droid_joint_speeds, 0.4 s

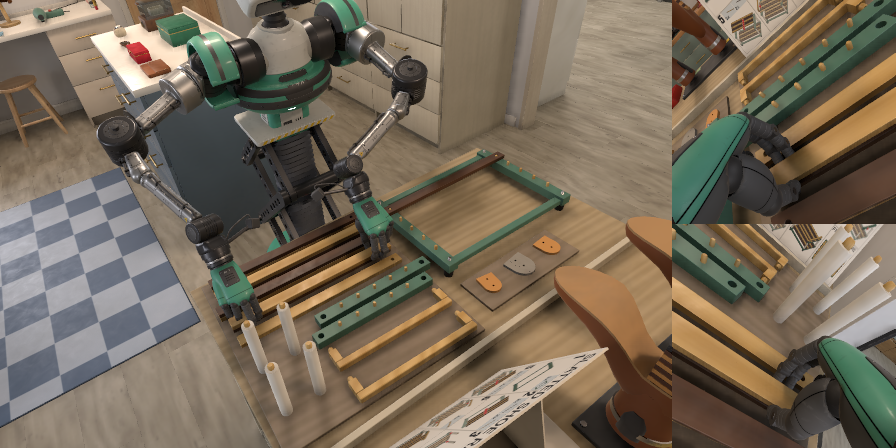R joints 64 72 -78 90 61 -37 31, 555 -406 34, 1 1 -100, 100 -1 1, 23, tips 15 27 124, 24 65 126, 6 65 125, -10 40 64, -21 39 57. L joints 81 9 -98 78 38 -68 83, 559 -69 34, 0 0 -100, -100 1 0, 23, tips 15 -28 124, 24 -66 125, 6 -66 125, -10 -40 63, -21 -40 56. Torso joints 247. Base. Camera 1264 -509 839, -68 34 -65, 52 85 -11

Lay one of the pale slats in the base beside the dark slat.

[0.11, 0.09, 0.08, 0.24, -0.01, -0.24, 0.08, 0.91, 0.000, 0.000, 0.000, -0.002, -0.003, -0.001, 0.000, 0.000, 0.000, 0.000, 0.000, -0.007, -0.001, 0.000, -0.004, 0.17, 0.17, 0.03, 0.28, 0.13, -0.12, -0.01, 0.92, 0.000, 0.000, 0.000, 0.000, 0.000, 0.000, 0.000, 0.000, 0.000, 0.000, 0.000, -0.009, 0.001, -0.001, -0.006, -0.002, 0.000, 0.000, 0.000]
